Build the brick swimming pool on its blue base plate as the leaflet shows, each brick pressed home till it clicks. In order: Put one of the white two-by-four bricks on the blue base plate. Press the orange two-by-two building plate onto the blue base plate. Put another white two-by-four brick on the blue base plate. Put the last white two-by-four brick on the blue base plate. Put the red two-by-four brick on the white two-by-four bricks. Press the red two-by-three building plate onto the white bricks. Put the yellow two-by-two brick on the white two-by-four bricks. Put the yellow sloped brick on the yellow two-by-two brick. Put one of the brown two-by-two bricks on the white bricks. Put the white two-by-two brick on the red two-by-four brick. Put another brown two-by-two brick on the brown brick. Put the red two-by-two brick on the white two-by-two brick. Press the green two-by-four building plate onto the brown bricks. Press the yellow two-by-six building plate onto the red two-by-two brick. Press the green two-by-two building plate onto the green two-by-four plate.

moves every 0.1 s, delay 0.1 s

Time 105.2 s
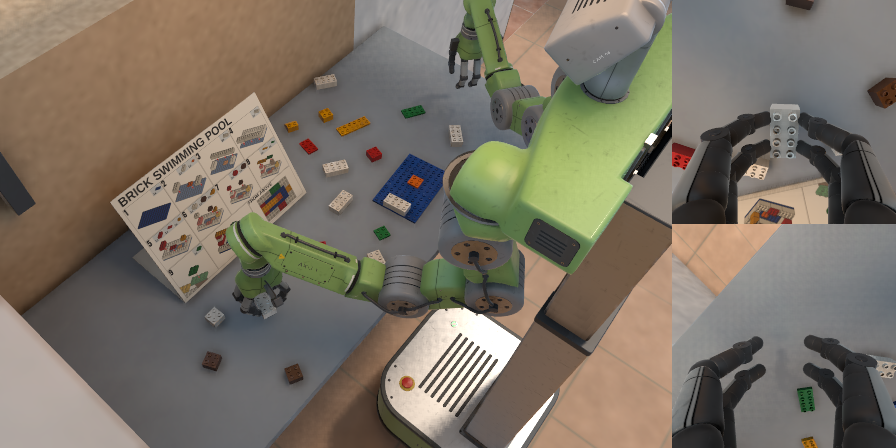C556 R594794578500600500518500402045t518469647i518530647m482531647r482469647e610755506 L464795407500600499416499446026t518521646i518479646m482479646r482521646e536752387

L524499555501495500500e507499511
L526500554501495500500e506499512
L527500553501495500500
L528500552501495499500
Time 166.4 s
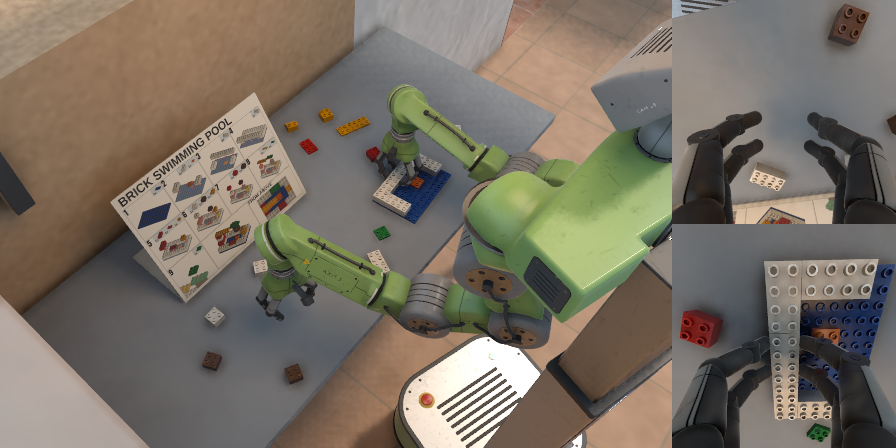C556 R543806498500600500582500443029t519479646i518524646m482523646r482478646e604756453 L476795400500600500420500439050t519533646i518467646m482467646r482533647e546752375

Rt500499499i500502499m500502499r500499499
Rt500498499i500502499r500498499
Rm500502499
Rt500499500i500501500m500501500r500499500
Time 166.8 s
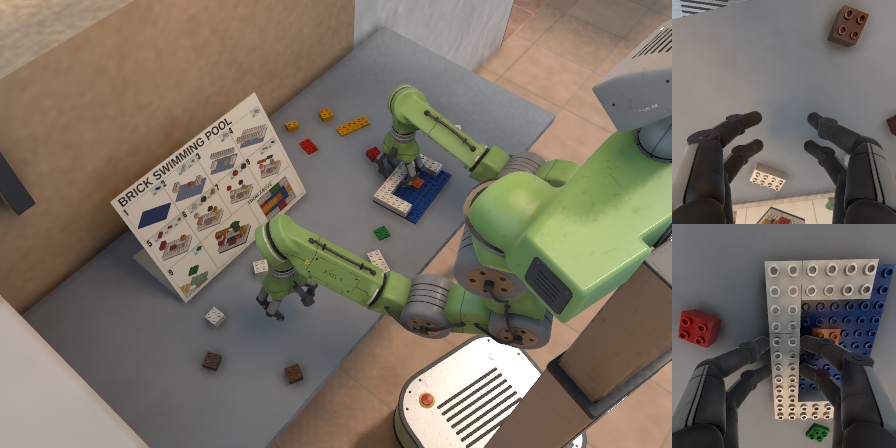C556 R543806498500600500582500443033t519477645i518526645m482525645r482477645e604756453 L476795400500600500420500439050t519533646i518467646m482467646r482533647e546752375

Rt500499501i500500501r500498501
Rt500498501i500500501m500501501r500498501
Rt500497501i500501501r500497501
hold
R501498500t500498501m500501501
R501493500
R501487500i500501500r500499500
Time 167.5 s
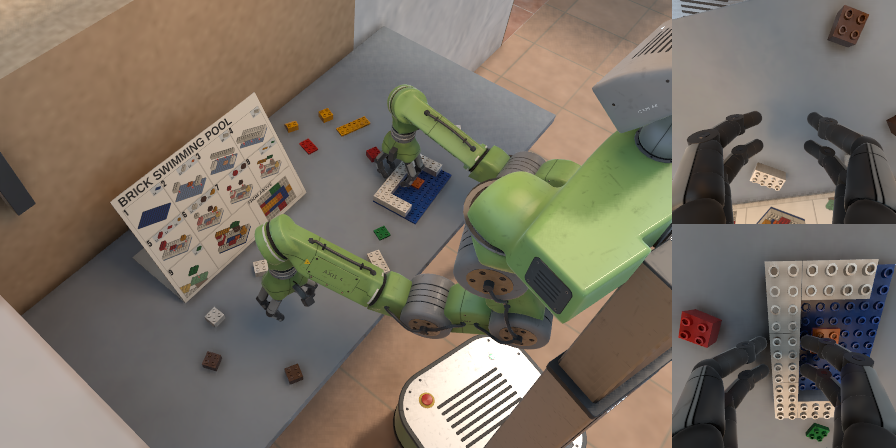C556 R543806498500600500582500443037t519473647i518527646m482527646r482473646e604756453 L476795400500600500420500439050t519533646i518467646m482467646r482533647e546752375

R502482500
R502480500500502500500t500497500i500503500m500502500r500497500
R506484504500513500500t500492500i500508500m500508500r500492500
R512490508500525500500t500487500i500513500m500513500r500486500
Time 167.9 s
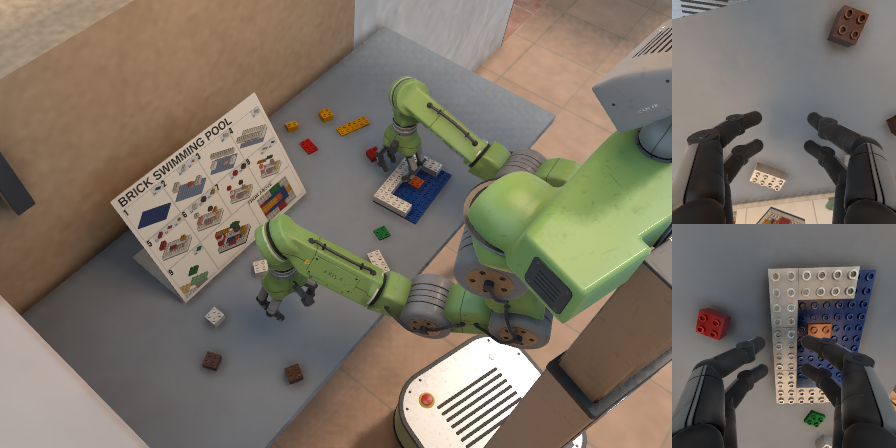C556 R543798499500600500580500440041t519471647i518528646m482528647r482472646e604753454 L476795400500600500420500439050t519533646i518467646m482467646r482533647e546752375

R514493510500531500500t500484500i500517500m500517500r500483500
R514493510500533500500e506498505
R515493510500534500500e505499505
R515494510500534500500
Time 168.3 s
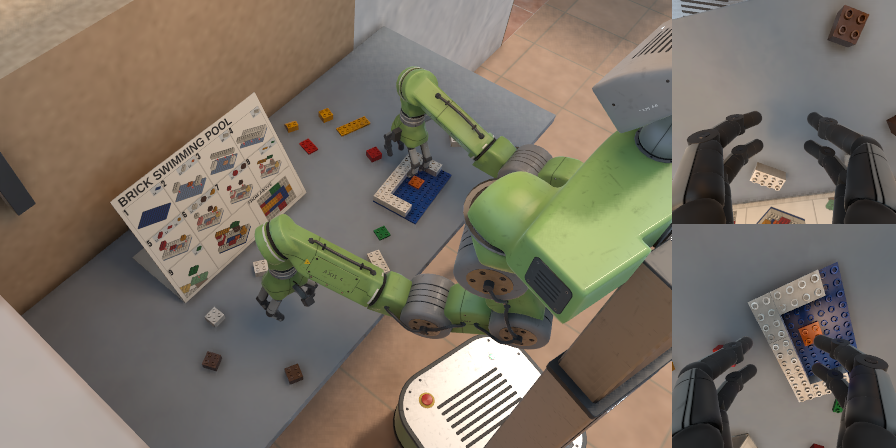C556 R549795503500600500544500410074t519455647i518545647m482545647r482455647e607752455 L476795400500600500420500439050t519533646i518467646m482467646r482533647e546752375

R514495510500533500500
R514496510500533500500
R514496510500534500500
R515497511500534500500
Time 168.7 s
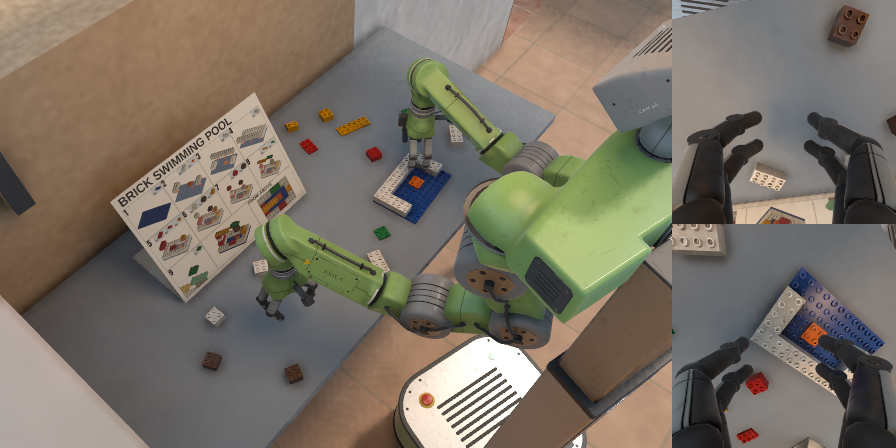C556 R555793508500600500493500400076t519454647i518546646m482546647r482454646e610750456 L476795400500600500420500439050t519533646i518467646m482467646r482533647e546752375

R515498511500533500500
R514499510499533500500
R514498510500533500500
R514498510500533500500
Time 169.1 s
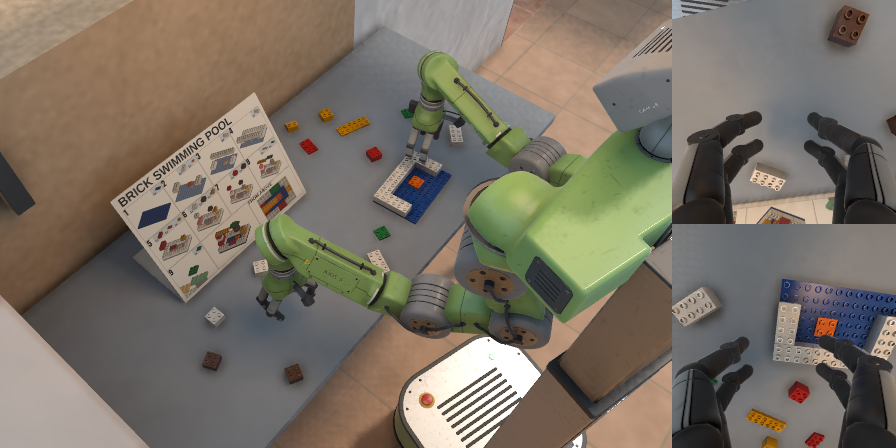C556 R561792512500600500445500417076t519454647i518546646m482546647r482454646e613748458 L476795400500600500420500439050t519533646i518467646m482467646r482533647e546752375

R514499510500533500500
R514499510500534500500
R515499510500533500500
R515499510500533500500
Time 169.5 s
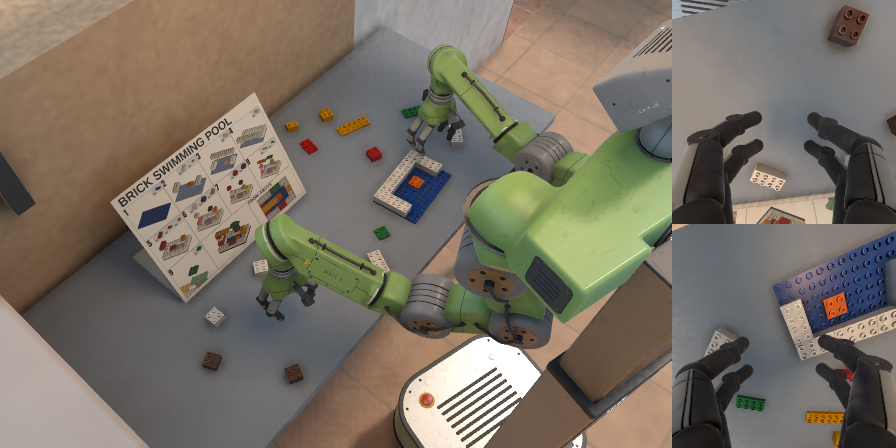C556 R567792517500600500411500455076t519454647i518546646m482546647r482454646e616745459 L476795400500600500420500439050t519533646i518467646m482467646r482533647e546752375

R514499510500533500500e505498505
R514499510500533500500e504499505
R514499510500534500500
R514499510500534500500
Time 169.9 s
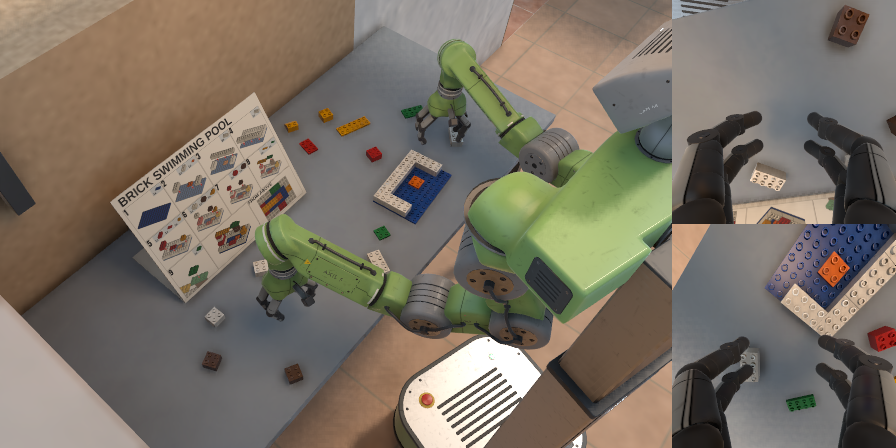C556 R573792522500600500400500504076t519454647i518546646m482546647r482454646e618744461 L476795400500600500420500439050t519533646i518467646m482467646r482533647e546752375

R514500510500533500500
R514500510500533500500
R514501510501533500500
R514502510501533500500
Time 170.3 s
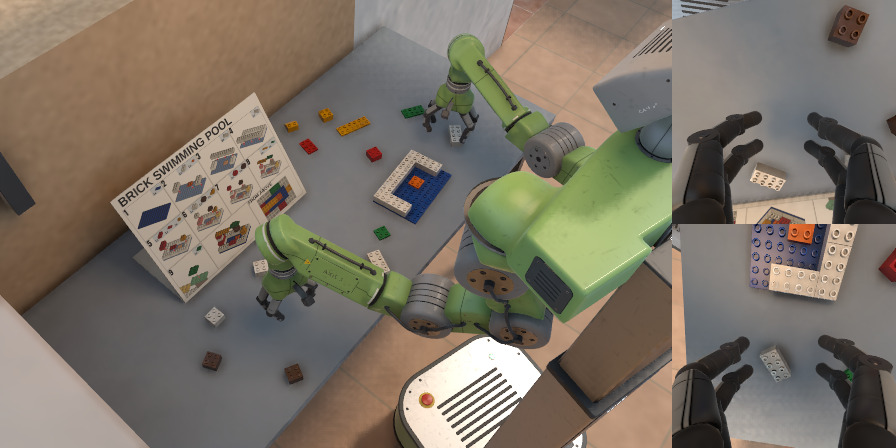C556 R579792527500600500415500553076t519454647i518546646m482546647r482454646e620742463 L476795400500600500420500439050t519533646i518467646m482467646r482533647e546752375

R514503510500533500500
R514503510500533500500
R514504510500533500500
R514504510500533500500e504499505
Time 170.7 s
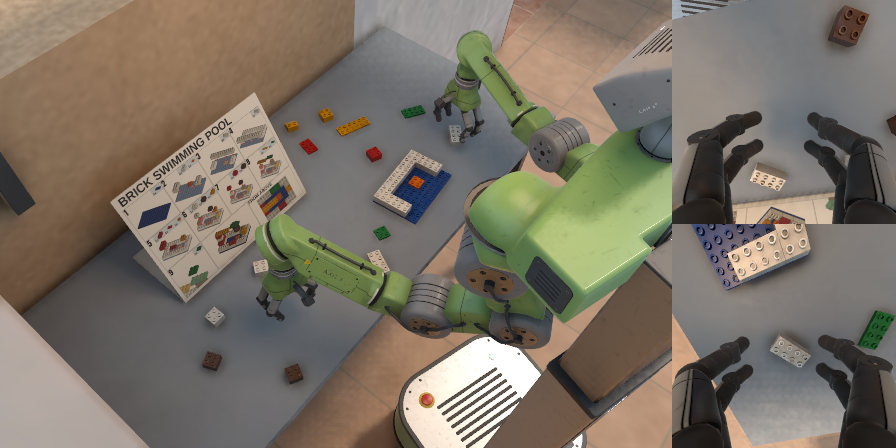C556 R584794531500600500453500588076t519454647i518546646m482546647r482454646e623740465 L476795400500600500420500439050t519533646i518467646m482467646r482533647e546752375

R512504509501529500500e504501505
R510504507501523500500e503500503
R508503504500517500500e502499503
R505502502500511500500
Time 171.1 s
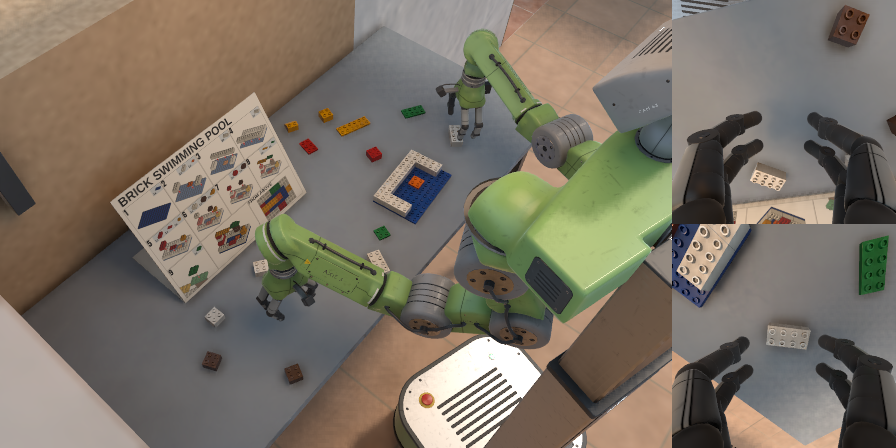C556 R589796535500600500492500600076t519454647i518546646m482546647r482454646e624739466 L476795400500600500420500439050t519533646i518467646m482467646r482533647e546752375

R503501501500505500500
hold
hold
R500499499
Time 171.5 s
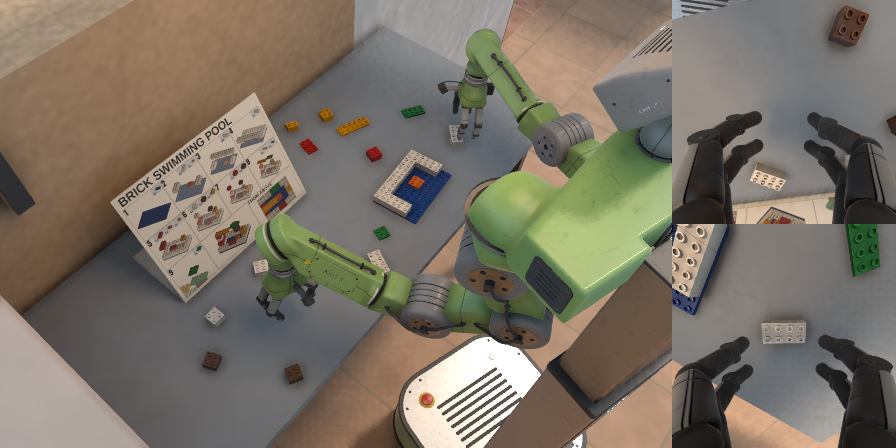C556 R590796536500600500499500600076t519454647i518546646m482546647r482454646e624739467 L476795400500600500420500439050t519533646i518467646m482467646r482533647e546752375

hold
hold
hold
R500499499
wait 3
R502509499500501500500
R504519500
